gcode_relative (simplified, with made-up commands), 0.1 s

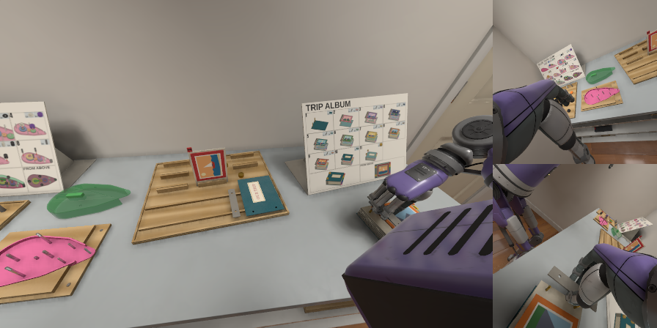R 227 -480 88, 2 4 -100, 26 96 4, 18, tips 14 30 125, 21 64 125, 4 63 125, -12 61 122. L 290 379 362, 0 0 -100, -100 0 0, 96, tips 15 12 123, 21 -106 124, 4 -106 125, -13 -107 122. Base. Head -29 39. Camera 176 -42 451, 68 -38 -63, -49 -87 0

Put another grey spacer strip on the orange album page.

T1 G91 G1 X-0.6 Y-0.6 Z-2.4 A0.0 B0.0 C0.0 S3.3
